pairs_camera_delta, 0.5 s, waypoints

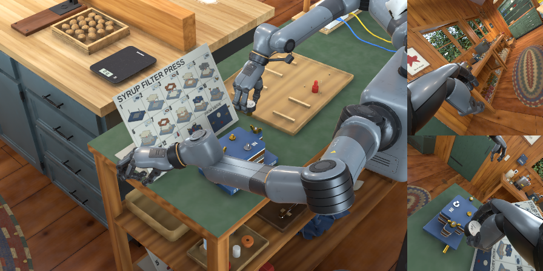R 145 -99 1815, 4 76 65, -71 48 -52, 35, tips 17 21 123, 26 73 124, 6 72 124, -14 42 56. L -175 107 1461, -43 67 60, 90 38 22, 40, tips 17 -18 124, 26 -75 125, 6 -75 124, -13 -40 66. Base. Camera 1294, -3 -76 -65

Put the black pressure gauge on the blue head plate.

R: position x=-56 y=+42 z=-53 rotation rx=-0.3 ry=-3.9 rz=-2.4 grip=-15 thumb thumb_x=+3 thumb_y=+27 thumb_z=-8 index index_x=-1 index_y=-15 index_z=-4 middle middle_x=+0 middle_y=-13 middle_z=-4 ring ring_x=+0 ring_y=-1 ring_z=+1 | L: position x=+0 y=+1 z=+0 rotation rx=+0.0 ry=+0.1 rz=+0.0 thumb thumb_x=-1 thumb_y=+0 thumb_z=+0 index index_x=+0 index_y=+0 index_z=+0 middle middle_x=+0 middle_y=+0 middle_z=+0 ring ring_x=+0 ring_y=+0 ring_z=+0 | base forward=+0 left=+0 turn_left=+0.0
